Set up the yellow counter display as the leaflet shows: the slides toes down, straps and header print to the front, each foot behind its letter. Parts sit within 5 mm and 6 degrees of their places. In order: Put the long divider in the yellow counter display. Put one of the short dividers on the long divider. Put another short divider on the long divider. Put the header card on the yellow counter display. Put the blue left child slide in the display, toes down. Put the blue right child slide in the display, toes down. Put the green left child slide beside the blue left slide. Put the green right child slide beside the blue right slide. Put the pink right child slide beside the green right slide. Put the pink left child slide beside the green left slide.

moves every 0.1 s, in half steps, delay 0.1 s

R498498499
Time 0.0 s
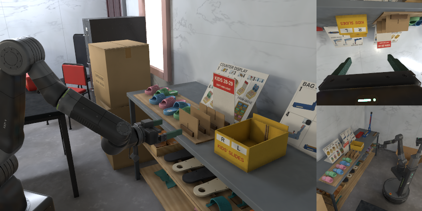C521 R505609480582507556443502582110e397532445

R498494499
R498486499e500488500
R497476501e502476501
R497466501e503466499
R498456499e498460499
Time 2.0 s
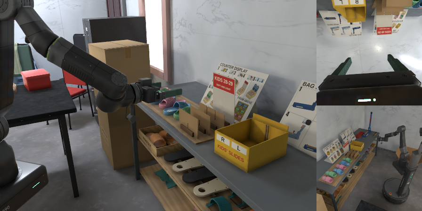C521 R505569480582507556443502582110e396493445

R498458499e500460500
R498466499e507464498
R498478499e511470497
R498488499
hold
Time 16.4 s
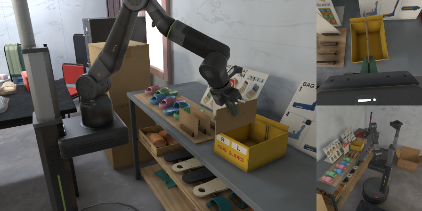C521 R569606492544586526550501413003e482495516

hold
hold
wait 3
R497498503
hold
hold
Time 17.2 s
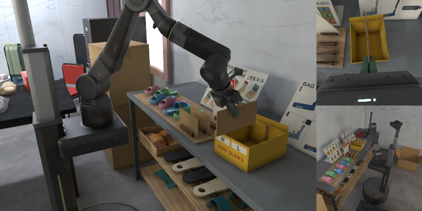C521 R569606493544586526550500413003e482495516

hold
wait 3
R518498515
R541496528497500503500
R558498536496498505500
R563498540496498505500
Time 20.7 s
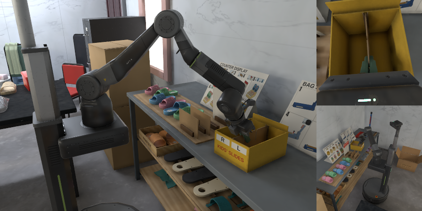C521 R587641504544586526550500414003e507518517

hold
hold
hold
hold
R492470497
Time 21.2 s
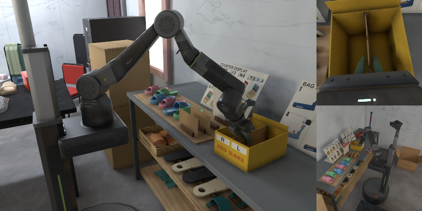C521 R587641504544586526550500414023e507519517

R485444493
R482428492
R479426499501502503500
R474434527504508512500
R470448558508516522500
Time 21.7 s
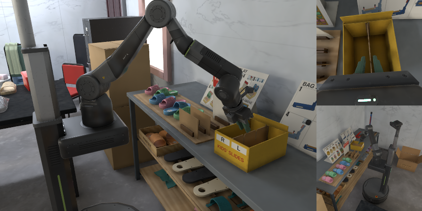C521 R583625503543586526549502413023e499509518

R467464573508522526500
R465476575508524528500
R461482571503524528500
R460484569501526528506
R461486567500528525500
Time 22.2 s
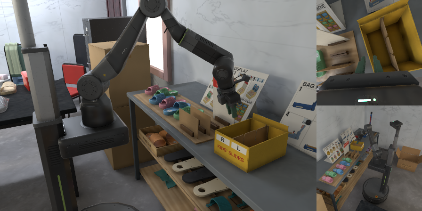C521 R573617524524594523523517404023e492499533

R460488563496528524512
R460490558492530523500
R458490556491530520507
R459490554490530518500
R460492550488532517508
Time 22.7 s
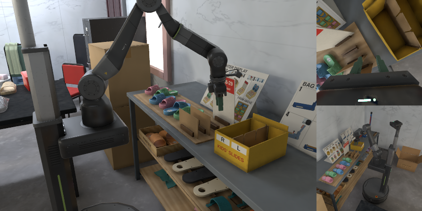C521 R563614539511599513495513401042e488496543

R459492547485532514500
R460494546484532509507
R460496544483532507500
R461498540481532506508
R461500540480532502500
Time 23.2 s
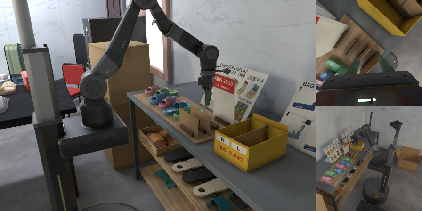C521 R553613552501600496465496407064e483493554

R464500539480532497506
R465502537480532496500
R465506535482532492500
R468506534481530487500
R470506534482528485500
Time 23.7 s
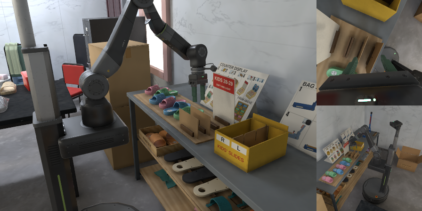C521 R542614563502597474435482426071e477492566

R470508534484528484500
R472510533485528480500
R472508533486526478500
R472508535487524477500
R473512535490522473500
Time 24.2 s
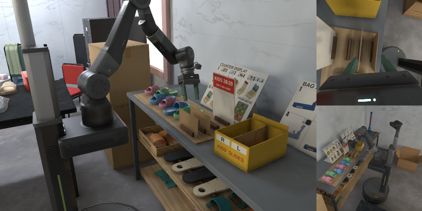C521 R536616572510591460418485445071e474493574

R477514532494520475500
R482516523496516480500
R486516516497510484500
R493508508499504491500
hold
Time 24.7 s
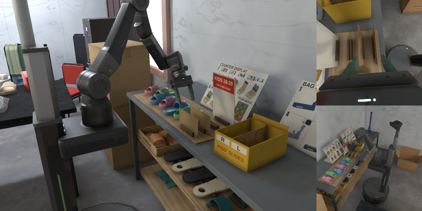C521 R531621579521585453409500459071e472495583

hold
R496500499
hold
hold
R499498497
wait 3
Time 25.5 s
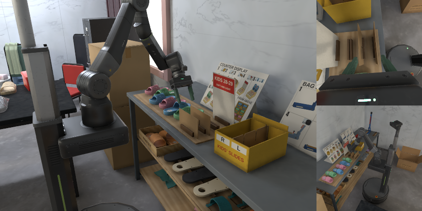C521 R531621579521586453409500458071e472495583

hold
hold
R499500496
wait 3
R520508490501500498483
R544520481501502498469
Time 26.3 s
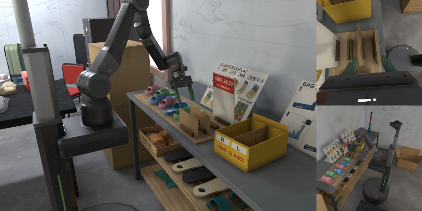C521 R533622578522586453409500458071e473496583

R554534476
R550544477500500500460
R537548479500498500460
R523548482500498500473
R511546487
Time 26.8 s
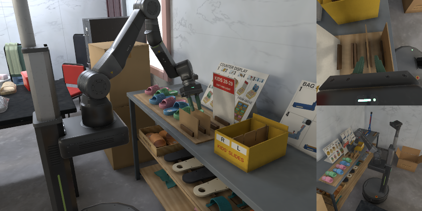C521 R544632573521586453409500459025e485504583

R503540491
R500522494
hold
hold
R498498499502500501476
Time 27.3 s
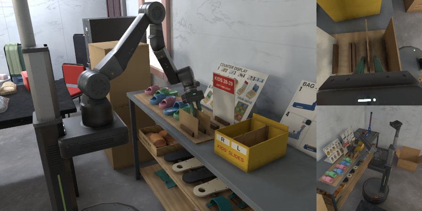C521 R545639571521586453409500459025e490510585

hold
hold
hold
hold
hold
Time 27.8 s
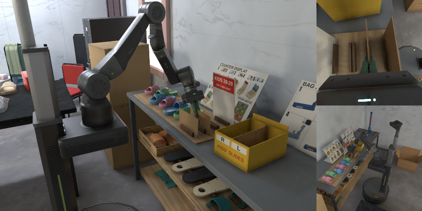C521 R545639571521586453409500459003e490510584

hold
hold
R498476499
R499450497
R504434495
R513430492
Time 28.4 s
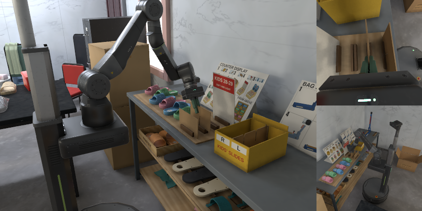C521 R546630571521586454409500458002e486504581

R531424483
R547420473500498500500
R556422464
R561428455500496500500
R564436448502496501500
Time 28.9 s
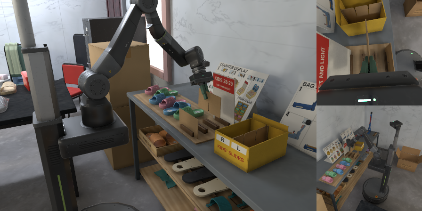C521 R557611564521586454410500457002e482497573

R563442443502496501500
R564454435501496498500
R565470427499496497500
R565486420498494499500
R561500419498494499500
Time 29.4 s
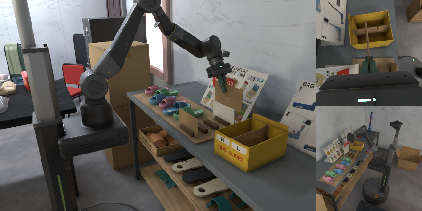C521 R577599544523587456412500453002e488498561

R554512419499496497500
R547520423497496497500
R533524439
R522522461499498497500
R508512482
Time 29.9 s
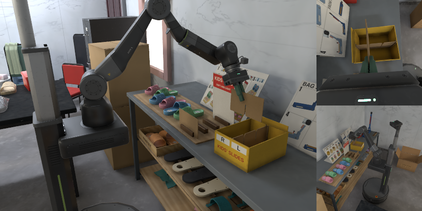C521 R589605526525586456413500450002e497505553

hold
hold
R497498501
hold
hold
R497498501
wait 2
R497498501
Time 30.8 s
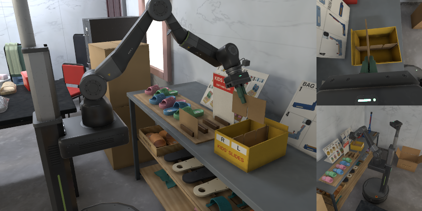C521 R589606525526586456413500450002e498505552

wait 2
R509498478503500503500
R523500455507498504500
R528506446509498503500
R524512453508500503500
R514522471
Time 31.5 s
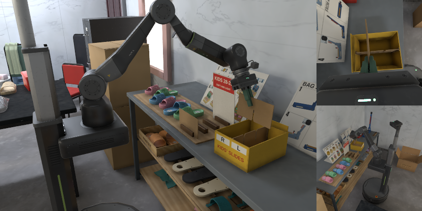C521 R595607515523589461414500450002e502509546

R506526487
R502522494
R501516496500500500500
R499514496
R499512496
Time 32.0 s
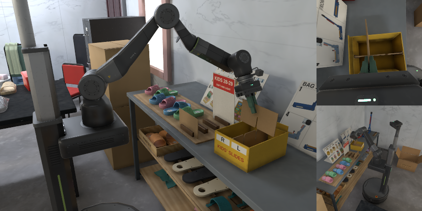C521 R597614513523589461414500450002e506513545

R497510501497500497500
R496512505495500496500
R496522507493500496500
R494536506491500495500
R494546504
